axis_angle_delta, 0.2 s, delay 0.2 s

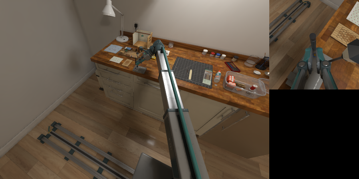R 775 523 85, -33 65 -69, 81 57 15, 6. Camera 25 203 665, 59 27 -76, 42 -91 0

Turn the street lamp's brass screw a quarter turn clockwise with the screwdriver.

position: 0.3 0.0 -0.5; rotation: 0.64 0.29 -0.71 1.5; gripper: 0.0
